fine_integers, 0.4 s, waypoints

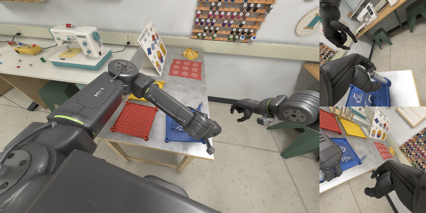R 488 -194 152, 0 0 -100, 80 60 0, 17, tips 12 18 104, 12 60 105, 6 36 62, -8 34 55, -18 33 50. L 396 -115 76, 6 -6 -100, -70 71 -9, 32, tips 13 -17 104, 20 -61 105, 5 -62 105, -8 -34 55, -19 -34 49. Base. Head 20 52. Camera 124 24 561, 58 21 -79, 34 -94 0
48766,-19371,15212,-14002,-28097,-29,1725,1239,1837,10434,1236,6017,10509,553,3626,6192,-825,3408,5521,-1797,3287,5006,39609,-11498,7590,-11815,28697,-1206,3203,1281,-1686,10394,1972,-6110,10518,510,-6187,10535,-848,-3356,5541,-1860,-3364,4915,0,0,0,3489,9067

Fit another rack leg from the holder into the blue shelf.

48769,-19367,15211,-14004,-28099,-18,1699,1255,1844,10436,1223,5995,10508,550,3615,6216,-826,3409,5534,-1751,3247,4940,39664,-11531,11316,-11828,28697,-1191,3225,1293,-1663,10395,1975,-6104,10520,506,-6130,10539,-849,-3362,5543,-1831,-3365,4852,8,18,-2,3472,9071
